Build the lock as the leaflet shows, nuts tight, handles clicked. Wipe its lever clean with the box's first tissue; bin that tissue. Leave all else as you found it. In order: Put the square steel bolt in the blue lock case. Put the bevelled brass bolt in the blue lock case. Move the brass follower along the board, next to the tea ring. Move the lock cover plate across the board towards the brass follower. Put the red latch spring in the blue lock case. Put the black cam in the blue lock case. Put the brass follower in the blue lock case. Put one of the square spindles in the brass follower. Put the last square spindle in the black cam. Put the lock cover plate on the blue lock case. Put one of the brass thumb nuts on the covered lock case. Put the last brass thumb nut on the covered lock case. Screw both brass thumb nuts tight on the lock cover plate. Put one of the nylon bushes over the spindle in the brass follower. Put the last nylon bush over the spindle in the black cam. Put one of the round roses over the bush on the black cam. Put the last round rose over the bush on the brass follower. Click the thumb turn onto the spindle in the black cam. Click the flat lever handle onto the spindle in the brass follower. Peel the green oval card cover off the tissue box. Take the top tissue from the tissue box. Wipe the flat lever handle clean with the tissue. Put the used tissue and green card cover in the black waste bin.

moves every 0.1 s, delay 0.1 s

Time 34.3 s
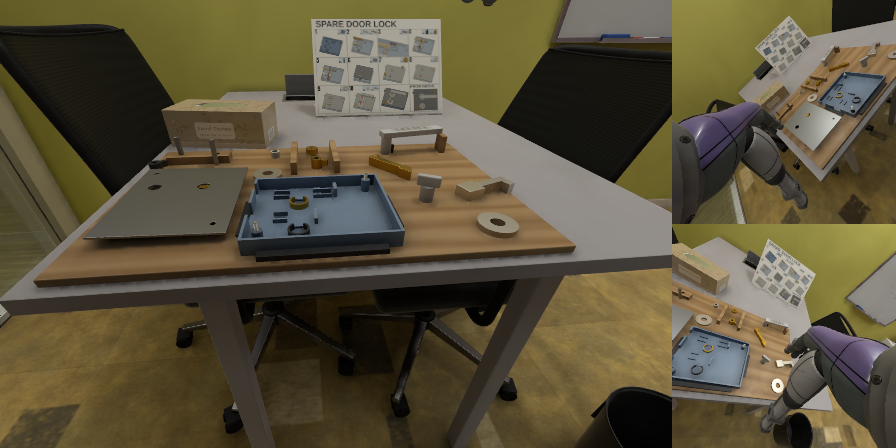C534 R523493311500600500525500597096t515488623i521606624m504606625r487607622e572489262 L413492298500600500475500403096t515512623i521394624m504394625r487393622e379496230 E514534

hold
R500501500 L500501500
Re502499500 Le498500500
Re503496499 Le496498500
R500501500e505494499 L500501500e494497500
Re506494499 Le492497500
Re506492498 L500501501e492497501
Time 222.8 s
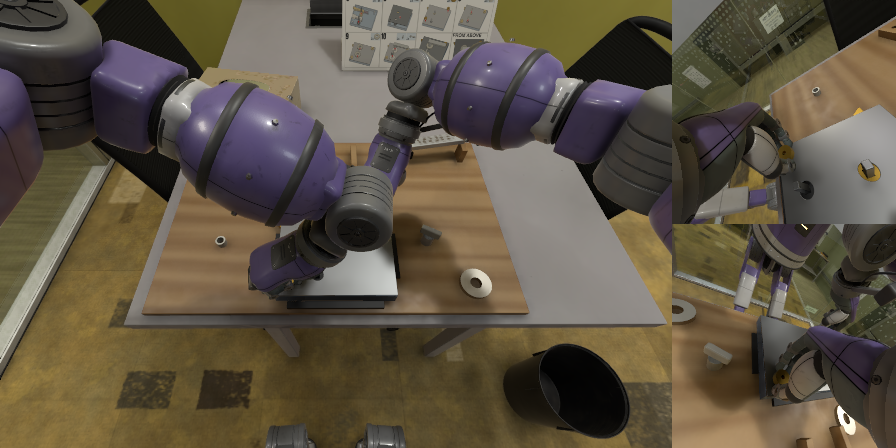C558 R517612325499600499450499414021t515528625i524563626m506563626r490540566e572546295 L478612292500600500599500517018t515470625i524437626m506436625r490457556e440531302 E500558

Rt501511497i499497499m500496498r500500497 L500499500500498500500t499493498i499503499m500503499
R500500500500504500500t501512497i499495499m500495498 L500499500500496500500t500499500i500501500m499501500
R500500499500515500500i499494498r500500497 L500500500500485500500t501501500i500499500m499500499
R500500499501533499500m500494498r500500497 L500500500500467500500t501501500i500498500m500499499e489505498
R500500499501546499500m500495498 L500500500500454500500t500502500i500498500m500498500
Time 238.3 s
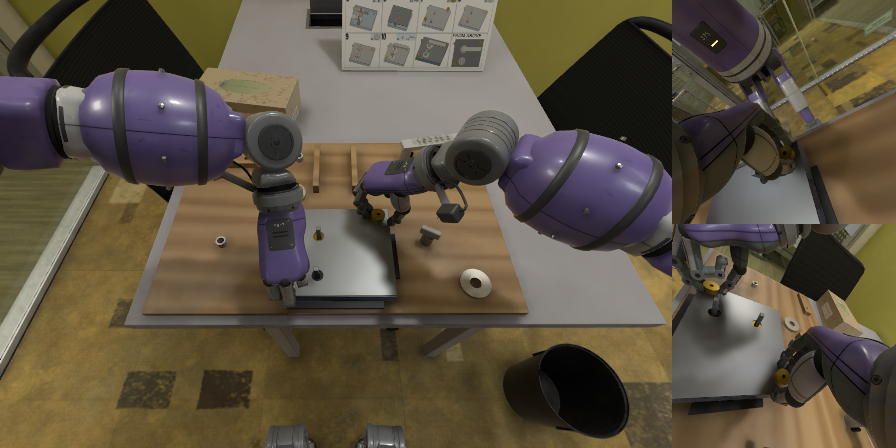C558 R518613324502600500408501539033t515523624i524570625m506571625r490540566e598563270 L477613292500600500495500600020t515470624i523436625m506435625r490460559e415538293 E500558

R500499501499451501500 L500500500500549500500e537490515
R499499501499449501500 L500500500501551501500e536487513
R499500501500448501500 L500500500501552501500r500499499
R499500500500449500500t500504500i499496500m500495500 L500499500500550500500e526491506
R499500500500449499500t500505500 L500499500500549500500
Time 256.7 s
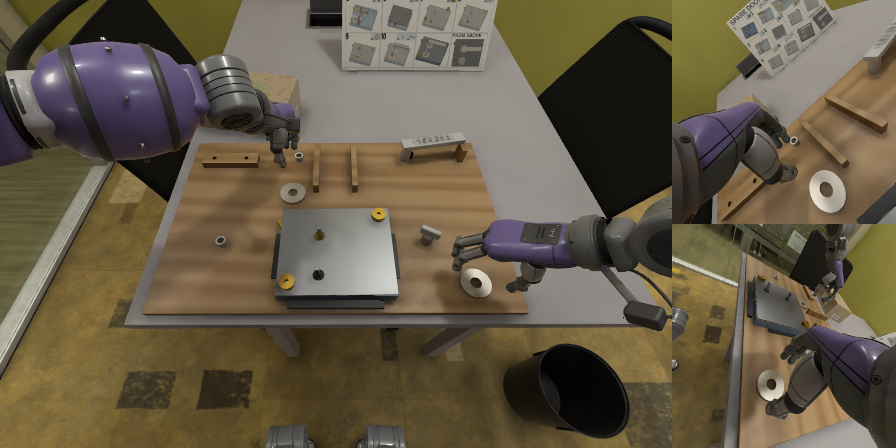C558 R558611295499600500413499550070t515505624i524589626m507589625r490540566e623533233 L474607360500600499484499401036t515479624i523427625m506428625r490460566e411539291 E500558

L506511517501491500500
L501509506501496500500
L500505501
hold
hold
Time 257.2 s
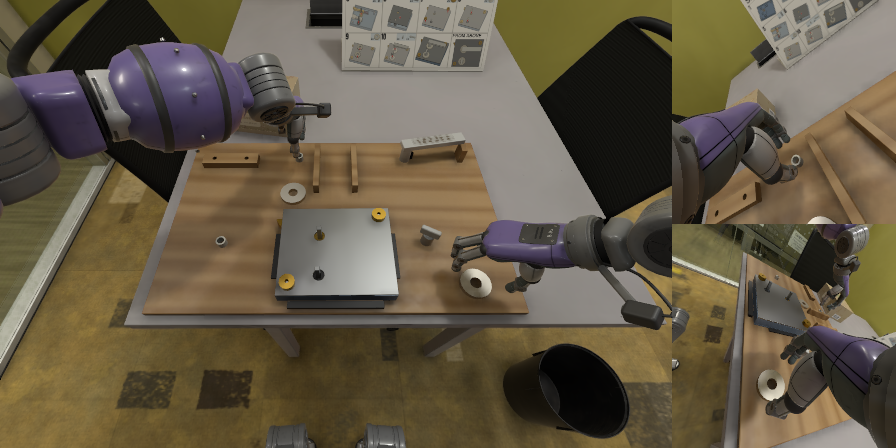C558 R558612295500600500413500550070t515505624i524589626m507589625r490540566e623534233 L477611369500600500500500400036t515479624i523427625m506428625r490460566e422542296 E500558

hold
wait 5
L500503500
L500507500
L501513499
L501516499t500497500i500502500m500502500
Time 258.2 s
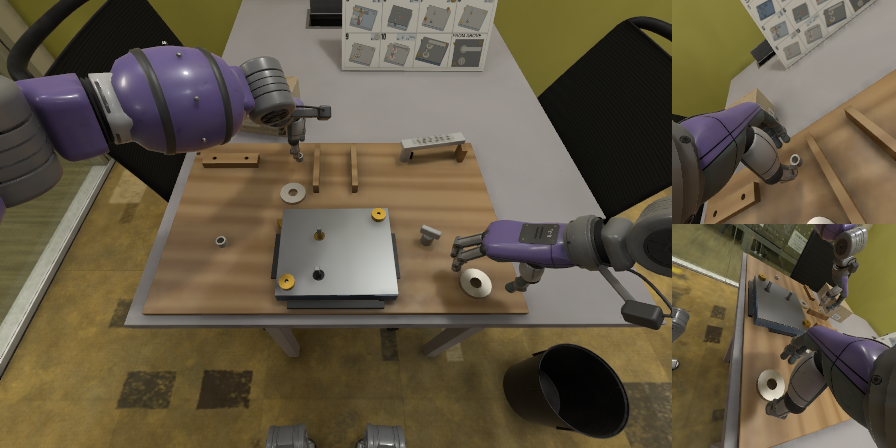C558 R558612295500600500413500550070t515505624i524589626m507589625r490540566e623534233 L477613369500600500500500400036t515479624i523427625m506428625r490460566e422543295 E500558

L500513500t500495500i500504500m500505500
L500509500i500504500
L500505500t500496500i500504500m500505500
Lt500496500i500504500m500504500
Li500504500m500505500
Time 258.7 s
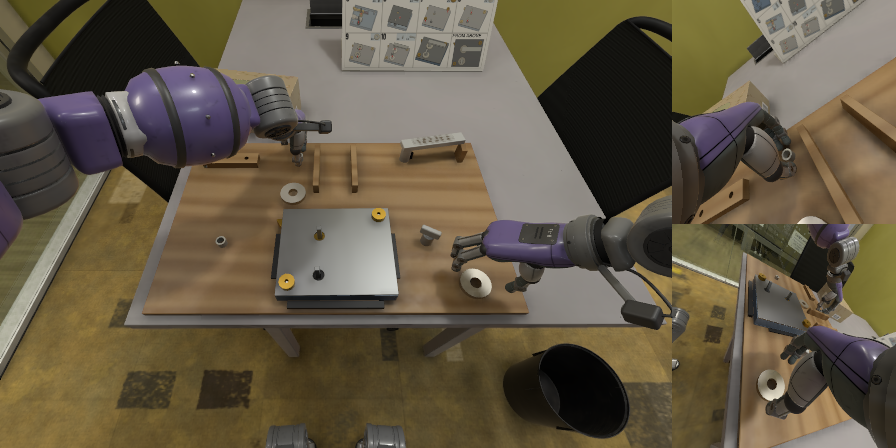C558 R558612295500600500413500550070t515505624i524589626m507589625r490540566e623534233 L477619368500600500500500400026t515474624i523432625m506433625r490460566e424547295 E500558

Lt500496500i500505500m500505500
Lt500496500i500505500m500505500
Lt500496500i500505500m500505500
Lt500496500i500505500m500505500
Lt500501500i500505500m501500500
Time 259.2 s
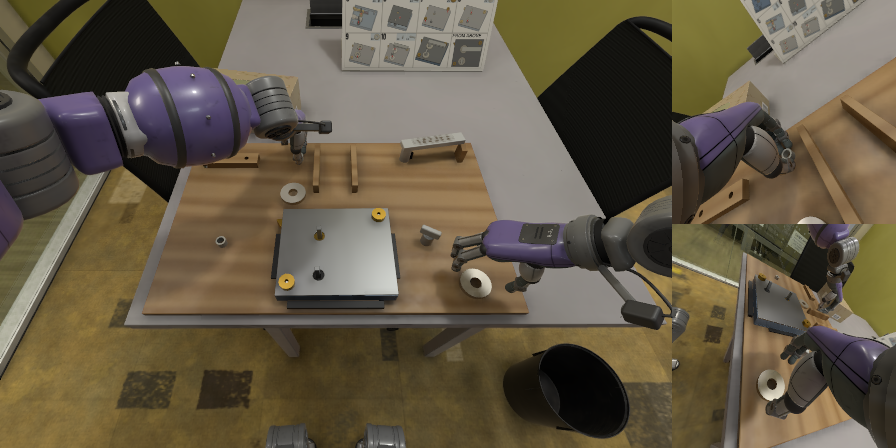C558 R558612295500600500413500550070t515505624i524589626m507589625r490540566e623534233 L477619368500600500500500400014t515468624i523439625m506441625r490460566e424547295 E500558

Lt500497499i500501499m500501499
Lt501491497i499502498m500504498r500500498
L500499500t501490497i499502499r500500497
L500494500t501490497i499504499r500500497
L500486500m500505498r500500497
